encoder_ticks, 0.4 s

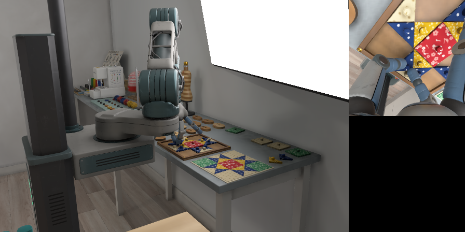R joints 53 -109 34 111 3 39 144, 367 154 42, -1 -8 -100, 0 -100 8, 10, tips 0 -14 157, 122 0 140, 0 15 158, -122 0 140. Torso joints 570. Base. Camera -244 -963 465, 46 85 -24, 87 -48 -3
2653,805,2440,3307,2077,2489,3692,10,0,-14,157,122,0,140,0,15,158,-122,0,140,570,0,0,2048

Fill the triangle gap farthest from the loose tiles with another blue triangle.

2652,806,2458,3308,2077,2468,3693,7,0,-13,157,123,0,140,0,13,157,-122,0,140,570,0,0,2048
